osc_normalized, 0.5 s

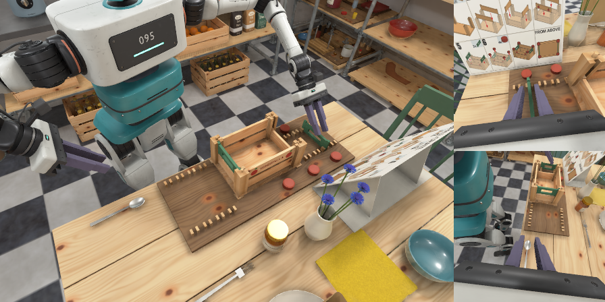R 249 -272 241, 15 55 -82, 96 -27 0, 27. L 559 407 85, 68 -19 -71, -27 -96 0, 27. Base. Camera 774 -357 801, -43 47 -77, 73 68 1

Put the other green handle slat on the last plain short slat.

[0.000, 0.000, 0.000, 0.000, 0.000, 0.000, 0.57, 0.001, 0.003, -0.219, 0.001, -0.001, 0.007, 0.57, 0.000, 0.000, 0.000]
